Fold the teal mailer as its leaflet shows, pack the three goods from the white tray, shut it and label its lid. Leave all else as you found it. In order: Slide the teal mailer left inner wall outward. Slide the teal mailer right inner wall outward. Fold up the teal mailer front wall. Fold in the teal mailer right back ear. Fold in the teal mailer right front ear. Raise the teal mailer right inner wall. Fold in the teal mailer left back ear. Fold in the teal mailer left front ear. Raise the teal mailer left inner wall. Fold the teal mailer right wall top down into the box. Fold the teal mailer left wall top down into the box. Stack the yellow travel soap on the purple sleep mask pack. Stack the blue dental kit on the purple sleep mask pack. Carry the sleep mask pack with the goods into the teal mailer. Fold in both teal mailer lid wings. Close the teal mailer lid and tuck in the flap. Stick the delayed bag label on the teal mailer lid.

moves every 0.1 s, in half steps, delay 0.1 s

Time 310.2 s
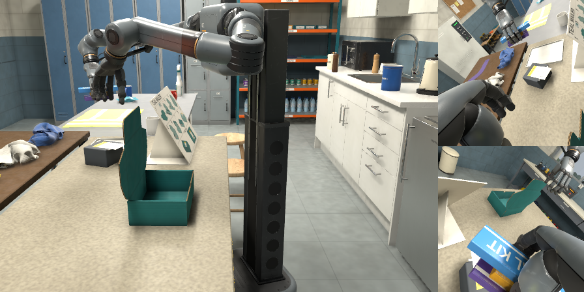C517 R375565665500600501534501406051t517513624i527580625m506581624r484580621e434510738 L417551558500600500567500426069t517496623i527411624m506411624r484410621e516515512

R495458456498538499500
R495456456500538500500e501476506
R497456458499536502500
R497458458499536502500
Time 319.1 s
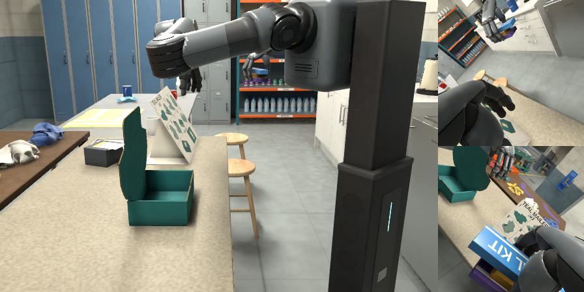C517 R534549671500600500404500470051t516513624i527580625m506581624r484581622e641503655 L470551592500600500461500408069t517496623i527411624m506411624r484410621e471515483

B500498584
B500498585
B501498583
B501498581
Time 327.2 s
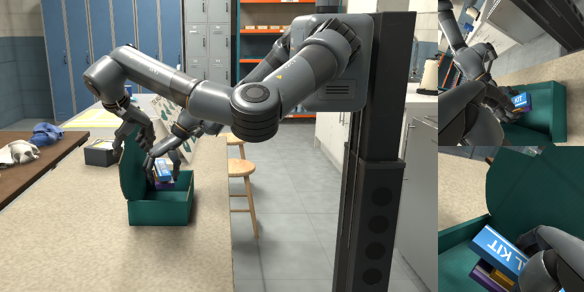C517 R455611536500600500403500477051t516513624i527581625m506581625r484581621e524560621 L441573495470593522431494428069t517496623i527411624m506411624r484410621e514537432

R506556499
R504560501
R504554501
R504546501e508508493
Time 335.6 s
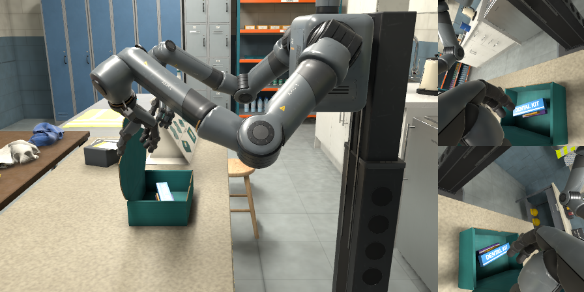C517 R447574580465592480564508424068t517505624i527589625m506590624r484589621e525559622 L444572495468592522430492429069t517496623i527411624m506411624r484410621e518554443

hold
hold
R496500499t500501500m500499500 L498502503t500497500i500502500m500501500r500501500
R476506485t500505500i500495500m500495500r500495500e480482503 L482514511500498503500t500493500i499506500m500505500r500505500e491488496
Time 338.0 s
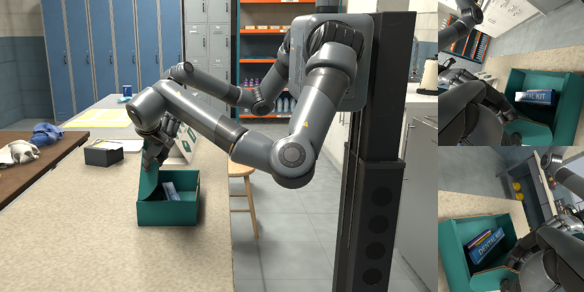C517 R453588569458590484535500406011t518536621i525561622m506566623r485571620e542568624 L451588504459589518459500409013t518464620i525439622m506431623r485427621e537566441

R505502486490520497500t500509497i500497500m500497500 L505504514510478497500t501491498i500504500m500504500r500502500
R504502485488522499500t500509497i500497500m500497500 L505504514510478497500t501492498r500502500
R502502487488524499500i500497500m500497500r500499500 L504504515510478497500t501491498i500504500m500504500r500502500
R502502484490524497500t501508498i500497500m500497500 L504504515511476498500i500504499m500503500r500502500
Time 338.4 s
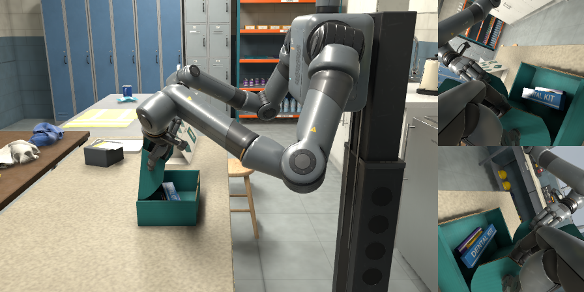C517 R454589566457589485519492402002t517541620i525558622m506562623r485570620e548572622 L452589507458589518475507403005t517460620i524443623m506436623r485430620e543570443

R502504484488526499500i500496499m500497500 L504506515512474497500t502490497m500503500
R502504484487526498500t503509497r500500501 L501506516512472497500t503489496i500505498m500503499r500501500
R499504484487526498500t503510497i500495499m500498500 L501506516512474497500t503488496
R498504489491516498500m500498500 L499506512507484498500m500502500
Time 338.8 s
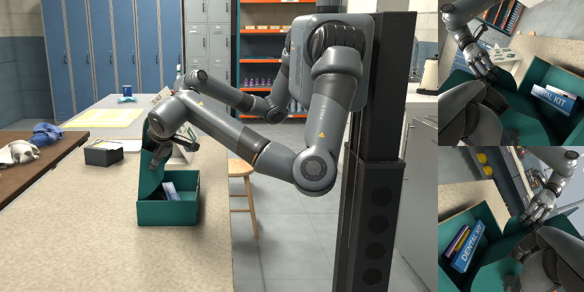C517 R454589564455588486500484401001t516540621i524557623m506559623r486568620e554575618 L453589509456588517495516401002t516460621i524443623m506439623r486432620e550573446

Rt504511496i500495498r500500501 L500506507
Rt504512496i499494498m500498500 L498506506501498498500t505487495i500506498m500501500
L498506506501500498500
Rt504513495 L499506504m500501500
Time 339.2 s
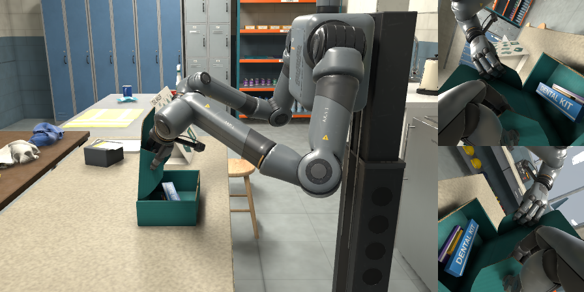C517 R454589563454588485495481402000t516541621i524557623m506556623r486567620e555576618 L453589510455588516500518402002t515460621i524443623m506441623r486433620e551574446

Ri499493497m500498499r500500501
R501506496500500500500i499493498 L502508504500500500500
R511514496500500513500t505512496m500499500e533510490 L512514504500500513500t505488496r500499501
R524524495501500526500i499494498 L525522504501500526500
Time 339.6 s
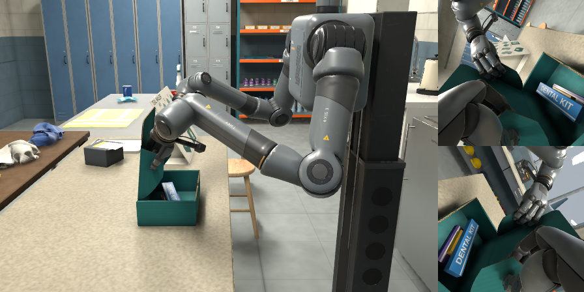C517 R455590563450586486496481402000t516541621i524557623m506556623r486566621e558577617 L454590510451586517499519402001t516460621i524443623m506442623r486433620e554574446

R531528496500500530500t505511496r499500500 L532528504500500530500t505489496i500505499e577514508
R528532496500500533500m500501500 L529532504499502532500e577510511
R522534497500500533500m500500499 L524532505499502532500
R520534497500500530500 L524534505500500530500t503489496
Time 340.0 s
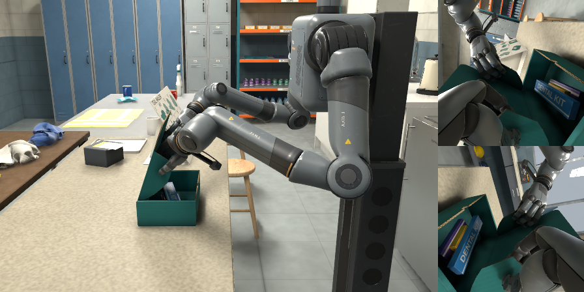C517 R461594563431571486500481402000t517540621i524556623m506556623r486566621e576578616 L460594510432571517494518402001t518460621i524443623m506442623r486433620e570576447

R518536499500500530500 L523536502502500531500
R518536499500500533500m500500501r500501501 L520536500500500533500
R518538503500500533500e548486506 L520538497499502532500
R515536506501500528500 L516536495498502529500
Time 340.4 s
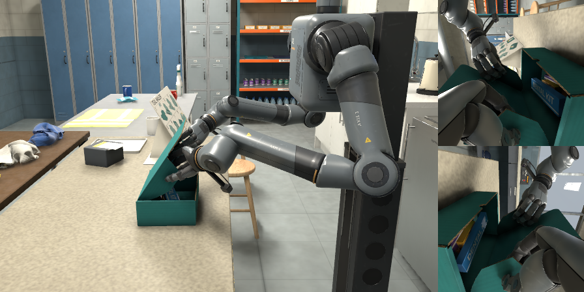C517 R466600563415551486505482402000t517540622i524556623m506556623r486566621e588576617 L464600509416552517490516402001t517460621i524443623m506442623r486432621e583573445

R506526505500500517500m500499500 L509526494500500517500i500506498r500501500
Rr500498500 Lt503490497
R497506500500500500500
hold
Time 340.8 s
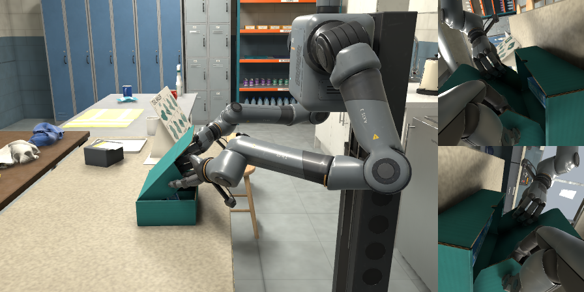C517 R467603564411544486507483402000t517541621i524556623m506556623r486567622e591574619 L466602508412545517489516402000t518459621i524443623m506442623r486432621e585571443

Rt504511496 Lm500501500r500502500
R499504502t504510497i500496499 Li499507498
R498504503t503507498i500497499m500501500
R496504505t501502499i500499499m500500499r500499500 Lt502490496r500502500
R495502506t500499500i500500499m500499500r500501500 L499504502499500502500
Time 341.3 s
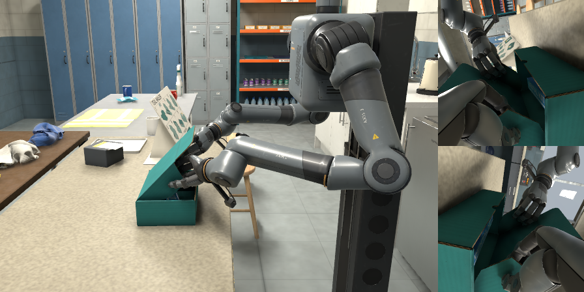C517 R467603564411544486507483402000t518541622i524557624m506557623r486567622e591574619 L466603508413545517489515402000t518459622i524444624m506443623r486434621e585571443

R497502508t500499500i500501500m500501500 Lm500501500r500502499
R501502506 L499502502r500502499
R508498506t500499500i500502501r500502500
R518492506t500498499i500503500m500502500r500503500 Lt503489496
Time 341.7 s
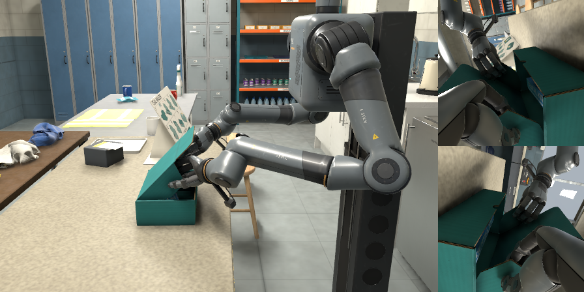C517 R467603566412544486507483402003t517538622i524558623m506558623r486568622e591573620 L466603508412545517489515402000t517459621i524444624m506443623r486437620e585571443

R538484509t500490500i501509500m500509500r499507500
R555478514t500495501i500503501m500504501r500500499
R553476523499498494500t500490501i501507501m500508501r500504499e549470515
R540476530498496486500t500495501r500501500 Li499507497
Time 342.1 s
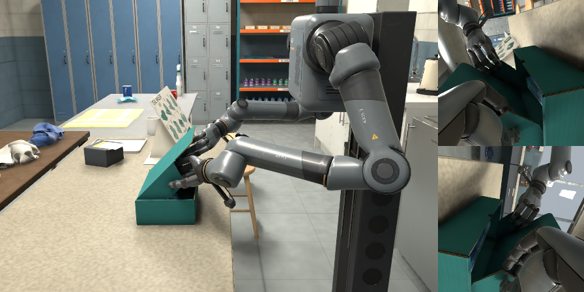C517 R476600568412545486507482402017t517531623i525564624m506564624r485571621e601568623 L466603508412545517489515402000t517458622i524444624m506442623r486437620e585571443

R519480542497492478500t500490500i501509500m500510500r499507500
R501484551494488471500t500497500i500503500m500503500r500501500
R492484554492488467500t500493500i501506500m500506500r500505500
R487482553494488465500t500497500i500503500m500502500r500501500
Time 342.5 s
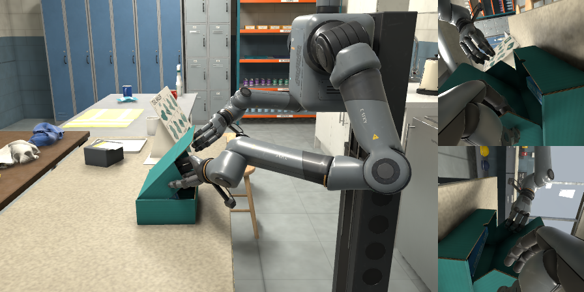C517 R480596578423560478510477403032t517523623i526571624m506571624r485576621e597563633 L466603509412545517489515402000t517458622i524444623m506442623r486437620e585571443

R477472540496488465500t500492500i501508500m500508500r499506500
R464462525496490465500t500497500i500503500m500502500r500501500
R452454511499492464500t500493500i501507500m500507500r499506500
R444448501501492463500t500497500i500502500m500502500r500501500
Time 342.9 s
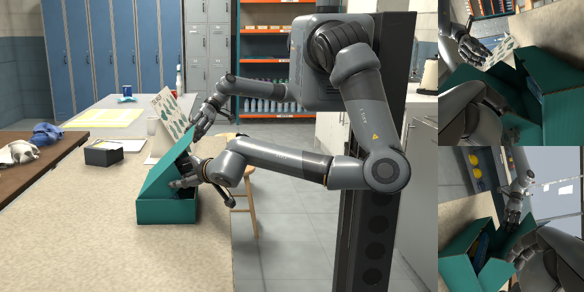C517 R476590585440575471511472405044t517517623i526577625m506577624r484580621e585561640 L466603509412545517489515402000t517458622i524444623m506442623r486437620e585571443

R441446495499492464500t500493500i501507500m500507500r499506500
R446446489498492466500t500498500i500502500m500502500r500501500
R474458455498490473500t500493500i501506500m500507500r500505500
R504468418499488482500t500498500i500501500m500502500r500501500
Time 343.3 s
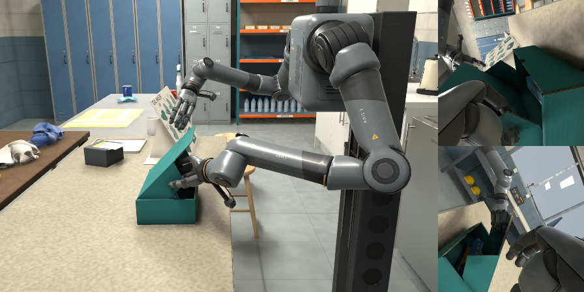C517 R465579584465588467508468406055t517511623i527583625m506583624r484584621e560556645 L466603509412545517489515402000t517458622i524444623m506442623r486437620e585571443

R519474402498486486500t500493500i501506500m500506500r500505500
R521474398495486486500t500498500i500502500m500501500r500501500
R520474400494488488500t500494500i501507500m500506500r499506500
R519474402495486486500t500499500i500501500m500502500r500501500
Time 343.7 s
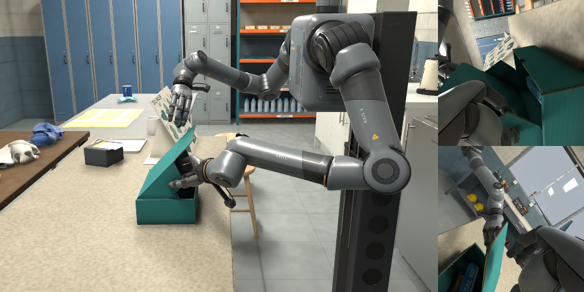C517 R468572561482591462514464408065t516506623i527587625m506587624r484588621e545557640 L466603509412545517489515402000t517458622i524445623m506442623r486437620e585571443

R519474404495486486500t500494500i501506500m500506500r499506500
R520478407495488486500t500498500i500501500m500501500r500501500 Li500505498
R521488426496490489500t500494500i501506500m500506500r499506500 L498502499t503491497i500505499m500501500
R523498450496494492500 L498502496t502494498i500503499
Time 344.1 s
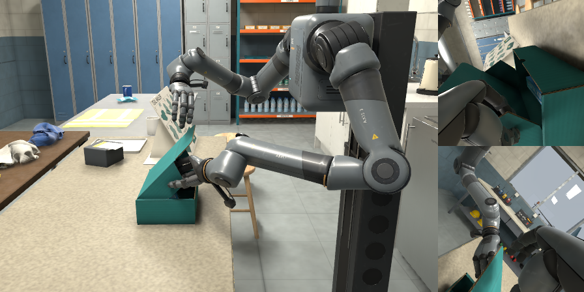C517 R472567542494591459518460410074t516501623i528592625m506592624r483593621e535558633 L466603509412545517489515402000t517458622i524444623m506442623r486437620e585571443

R528512473 L499502494t501498500i500502500m500501500
R527522490498498499500 L498502493t500501500i500501499m500501499
R516516499 L498502493t500501500i500500499m500500499r500499500
L499500492t500499499i500501499m500501499r500501500
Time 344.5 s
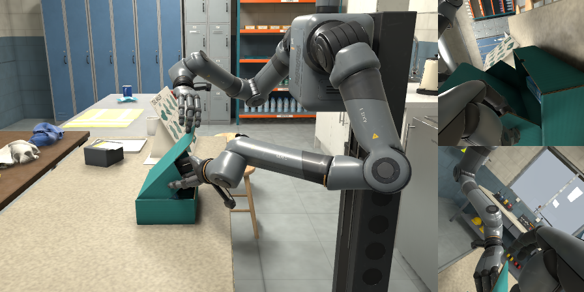C517 R478569534499590457520458411082t516498623i528596625m506596624r483597621e535560631 L466603508412545517488515402001t517459622i524443624m506441624r486437620e585571442

R500502500t502499500 L506496492t500500499i500501500m500501500r500499500
L519492494t500503500i500498500m500498500r500497500
L540486497t500513501i501490500m500490500r499490500e540486497
L555478497501500498500t500508501i501494500m500495500r500497501e552478497
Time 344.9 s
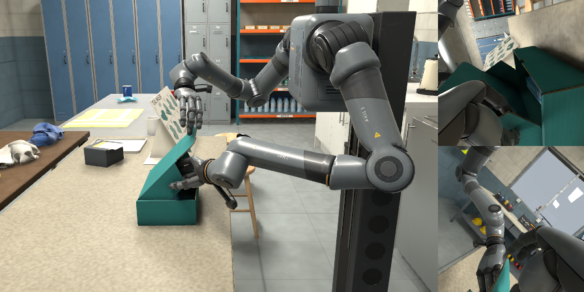C517 R478570534499590457520458411082t517497623i528596625m506597624r483597621e536560631 L468602506412545517489515402004t517461621i525442624m506439624r486435620e590569441

Rt501499501 L556476489502502494500t500510502i501492501m500493501r499494501e550470487
L546478479503502490500t500506501
Rt501499500 L526480465504504481500t500510501i501491501m500492501r499491500
L507482450506506472500t500504500i500498500m500499500r500498500
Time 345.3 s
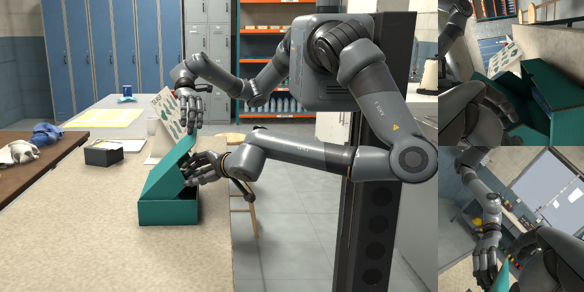C517 R478570534499590457520458411083t517497624i528596625m506597624r483597621e536560631 L480598503416550519489517402025t517473623i525432624m506431624r485427621e597562436

L495482446508508466500t500507500i501494500m500495500r500495500
L487480448508508463500t500502500i500499500m500499500r500499500
Rt501499500 L468474456505506464500t500507500i501493500m500494500r499494500
L448468469504504465500t500503500i500498500m500498500r500499500
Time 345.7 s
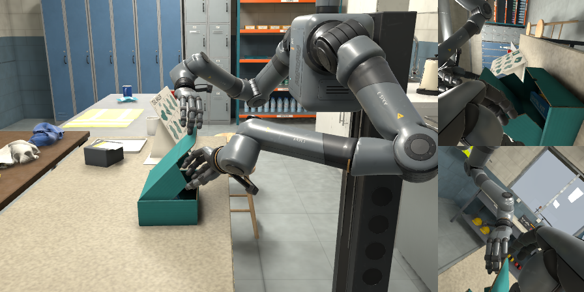C517 R478570534499590457520458411083t517497624i528596625m506597624r483597621e536560631 L479594493430566525489525404036t517479623i526427625m506426625r485423621e591557428

L426460485502504464500t500507500i501493500m500494500r499494500
L412458497498504463500t500502500i500498500m500498500r500499500
Rt501500500 L410466507496502465500t500507500i501494500m500493500r499494500
L417480517497500468500t500502500i500499500m500498500r500499500
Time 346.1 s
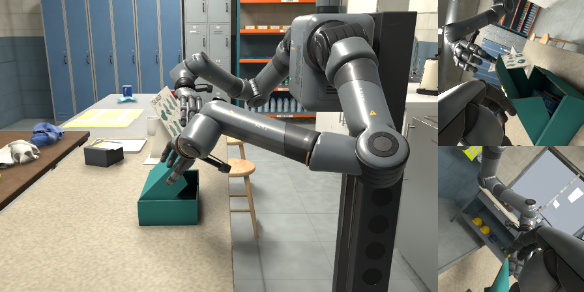C517 R478570534498590457520458411084t517496624i528596625m506597624r483597621e536560631 L463586489454584528494528404047t517485623i526421625m506421625r484418621e559555421

L425504536496500472500t500507500i501494500m500494500r499494500
L430526553495500476500t500502500i500498500m500499500r500499500
L435540563493498480500t500507500i501493500m500494500r499494500
L437546567493498480500m500495500r500497500
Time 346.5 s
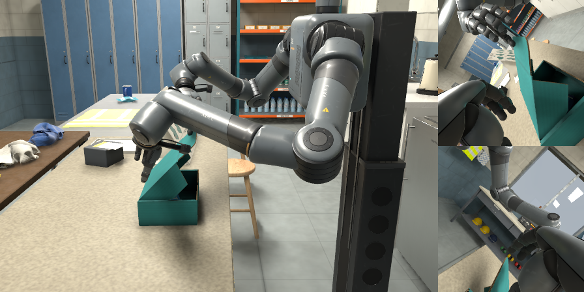C517 R478570534498590457520458411083t517496624i528596625m506597624r483597621e536560631 L447589498474593525500525403057t517490624i527416625m506416625r484414621e535556430

L437548570494498481500r500498500
L439548571494498481500
L445550573492498481500
L456550575490498483500
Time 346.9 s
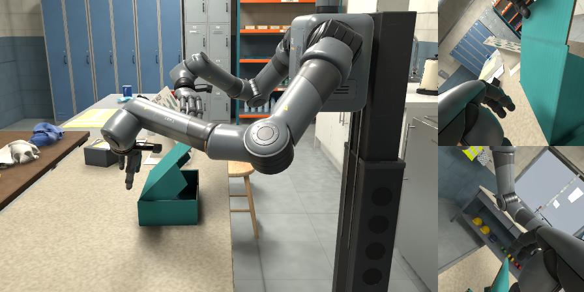C517 R478570534499590457520458411083t517496624i528596625m506597624r483597621e536560631 L434599512490598519505520402067t516495624i527412625m506412625r484411621e516555447

Rt501501500 L477556578489498484500
L495562579488498483500
L507566580486496485500
L513562575487496488500
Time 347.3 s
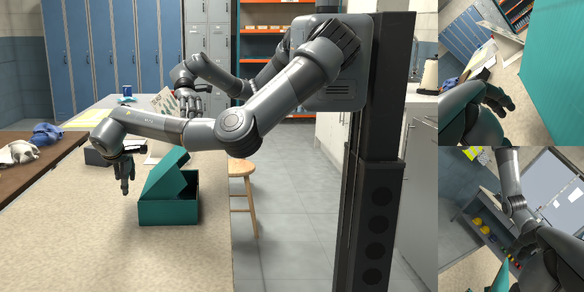C517 R478570534499590457520458411083t517497624i528596625m506597624r483597621e536560631 L430612529504599510509510401067t516495624i527412625m506411625r484411621e506553466

L511538546492498494500
hold
Rt500499500 L501500498500500500500
hold
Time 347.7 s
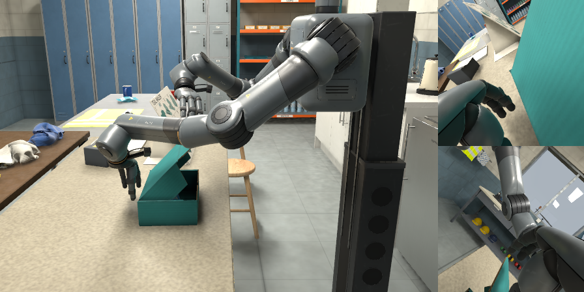C517 R478570535499590457520458411082t517498624i528596625m506597624r483597621e536560631 L432619537508600505510504401067t516495624i527412625m506411625r484411621e505553472

hold
R530528500 L509500502
R559556502 L520502500
R564570501 L526502499
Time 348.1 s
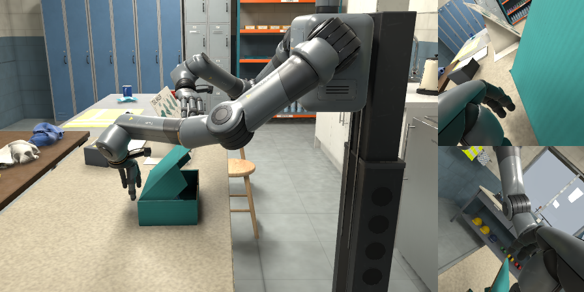C517 R481572534499590457520458411083t517496624i528596625m506597624r483597621e538561632 L432619537509599505510504401067t516495624i527412625m506411625r484411621e505553471

R558574499 L524500498500498500500
R546582499 L514502498500498500500
R536588499t501501500
R524588501498498499500
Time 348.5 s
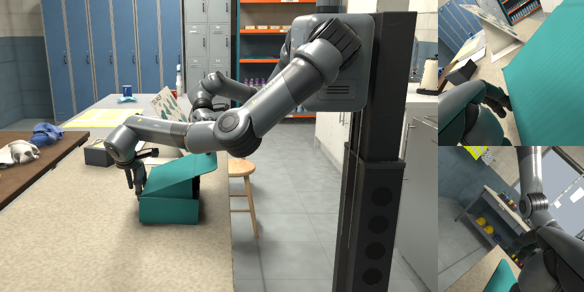C517 R494591535498590457520459411084t516496623i528596625m506597624r483597621e554566634 L437619536508600505511504401067t516495624i527412625m506411625r484411621e509556467

R516584499
R508572499
R498560499t501500500
R488550499
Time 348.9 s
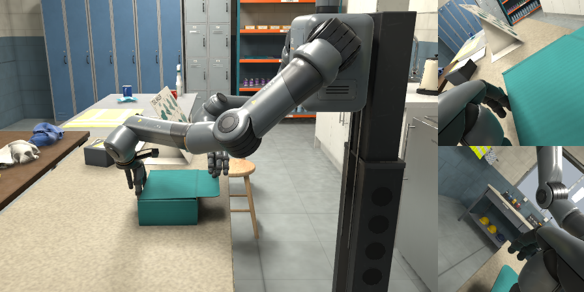C517 R497607535499590457521458412082t517498624i528596625m506597624r483597621e557568632 L437620536508600505511504401067t516495624i527412625m506411625r484411621e508556467

R483544500
R484530501
R494512501t498497500
R517498500 L500500500
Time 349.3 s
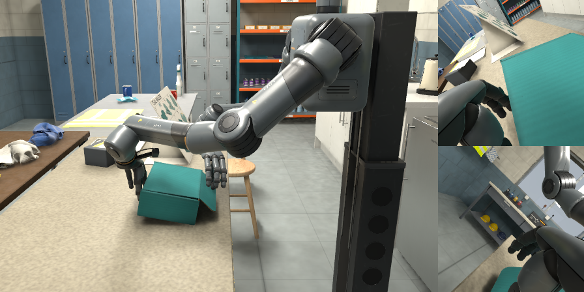C517 R495616535499590457521458411080t519500624i528596625m506597624r483597621e556570630 L437620536508600505511504401067t516495624i527412625m506411625r484411621e508556467

R537490501t497496499
R547486501t497496499
R544480501497500498500
R530462500496496489500
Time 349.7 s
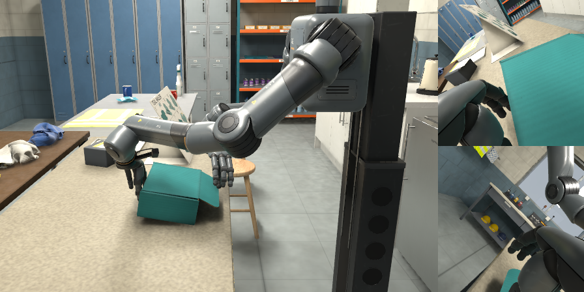C517 R503614535499590457521458412084t516496623i528596625m506597624r483597621e563568633 L437619536508600505511504401067t516495624i527412625m506411625r484411621e508556467

R516444499493492482500t501500500
R504434501492490477500t501501500
R500434500492490477500
R500460500495494484500
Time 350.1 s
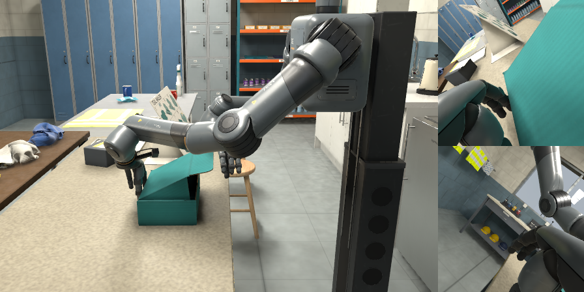C517 R507601534514587453519451415084t516496623i528596625m506597624r483597621e558567634 L437619536508600505511504401067t516495624i527412625m506411625r484411621e508556467

hold
R501498498
hold
R496498499
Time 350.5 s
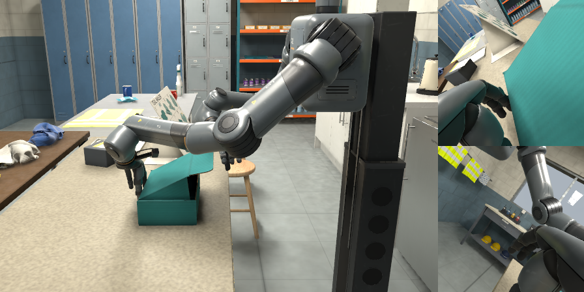C517 R507597534519585452518448416083t517496623i528596625m506597624r483597621e557567634 L437619536508600505511504401067t516495624i527412625m506411625r484411621e508556467

R470482497500502503500 L502500501500502500500
R445472496500504503500 L502500504500504500500
R450502497500502507500 L502500504
R464540498500502513500
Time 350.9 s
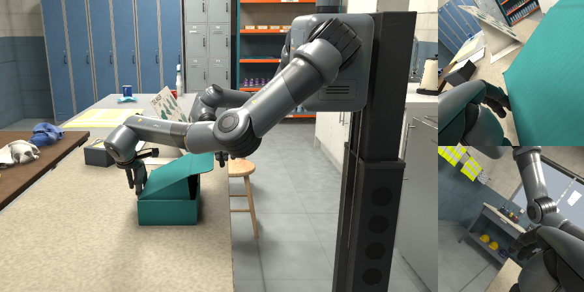C517 R499594534516586451518449416083t517497623i528596625m506597624r483597621e552567632 L437619537508600505509504401067t516495624i527412625m506411625r484411621e508556468

R466546499501502518500
R456538502499500524500
R444528501500498527500t494499500 Lt502501500
R443522499500498527500t493499500 Li500499500
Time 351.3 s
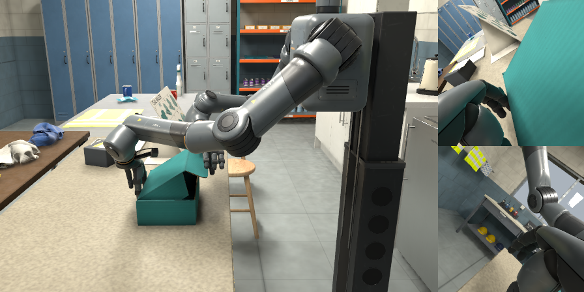C517 R491603534503587451524452416082t521498624i528596625m506597624r483597621e550568629 L437619537508600505510504401067t516495623i527412625m506411625r484411621e508556468

R447514500500498530500
R456508499500498530500t495500499 Lt502500500
R473504500500500520500t496500499
R494502501499500504500
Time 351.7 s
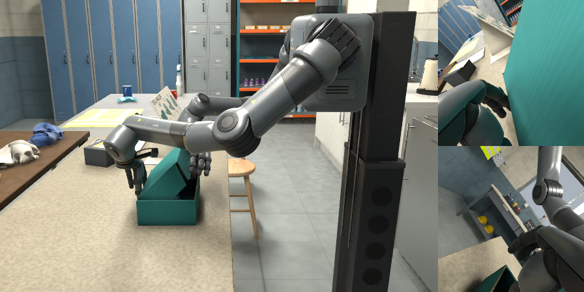C517 R480605534486586452533458416082t515497624i528596625m506597624r483597621e547569627 L437619537508600505510504401067t517495623i527412625m506411625r484411621e508556468

R520498503500500487500
R542490501500500473500t500499500
R552478501500504470500t501499500
R549468502498510476500
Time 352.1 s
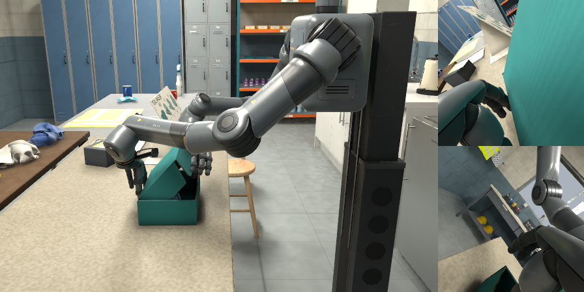C517 R486604534495587452528455415083t514497623i528596625m506597624r483597621e550568629 L437619537509600505509504401067t517495623i527412625m506411625r484411621e508556468

R538462503496520485500t502500500r500499500
R528460506497530490500t502500500
R521460506498534496500
R515460504497534498500t501500500 Lt500501501
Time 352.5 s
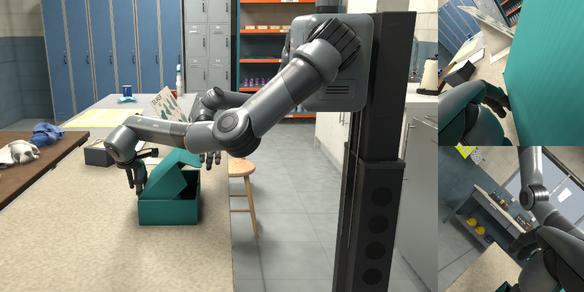C517 R493597534497587451510451413083t516497623i528596625m506597624r483597621e558568633 L437619537509599505509504401067t518495623i527411625m506411625r484411621e508556468

R502462501500534497500
R490464500501532498500 Lt499500500
R486464499503532500500 Lt499501500
R486464499503534500500 Lt500496500i500503500m500501500
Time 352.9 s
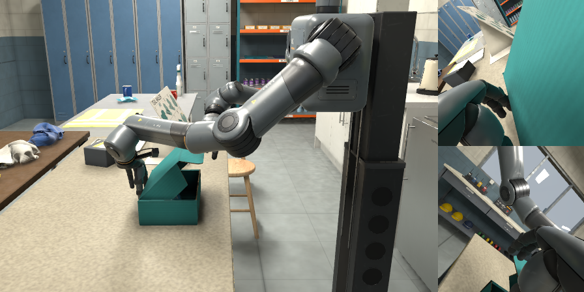C517 R493588535486587453487451414083t516497623i528596625m506597624r483597621e568567635 L437619537509600505509504401068t517496624i527411625m506411625r484411621e508556468

R487464500503534500500 Lt500491500i500506500m500503500
R487466500503532500500 Lt500501500i500499500m500499500
R492480501501520498500 Lt500503499i500497500m500499500
R496494502500508500500 Lm500498500
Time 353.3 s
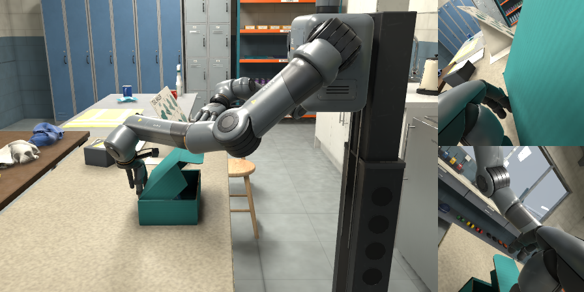C517 R489580535475588460464453419083t516497623i528596625m506597624r483597621e576572628 L437619537508600505509504401063t517493624i527413625m506412625r484411621e508556468

hold
R500500500
R498500499503502500500
R481500498510512493500
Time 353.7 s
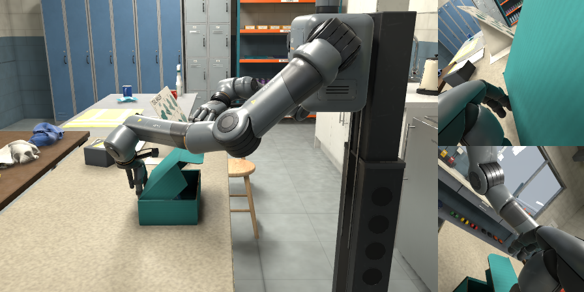C517 R489580536474588461462453420083t516497623i528596625m506597624r483597621e576573627 L437619537509600505509504401068t517495623i527411625m506411625r484411621e508556468

R464502498517522488500 L502500501
R457502497521526486500
R461504498520524487500
R479516502508518496500
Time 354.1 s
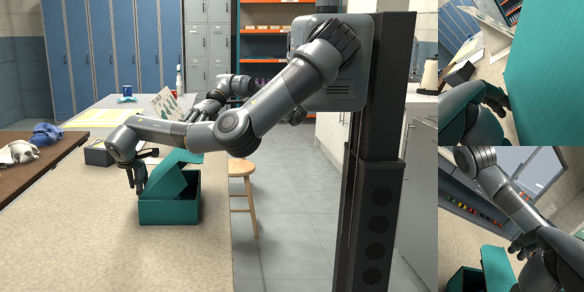C517 R482580536478595476446468422083t516497623i528596625m506597624r483597621e566577618 L437620537508600505509504401068t517496623i527411625m506411625r484411621e508556468

R496530505492508507500
R505538506481502516500
R510540507476498519500
R507540508473498522500
